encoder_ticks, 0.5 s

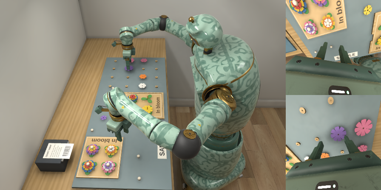R joints 110 54 -87 100 -127 117 10, 559 -287 68, -1 0 -100, -4 -100 0, 68. L joints 136 58 -108 102 145 -115 51, 532 319 140, -3 -1 -100, -48 -88 3, 39. Torso joints 150. Base. Camera 407 907 924, 4 -73 -68, -100 -4 -2
3303,2659,1062,3190,604,3374,2160,68,3599,2709,821,3204,3701,739,2629,39,150,0,0,2048

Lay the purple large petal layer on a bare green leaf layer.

3291,2675,1053,3169,600,3349,2116,68,3599,2708,821,3204,3701,738,2629,39,150,0,0,2048
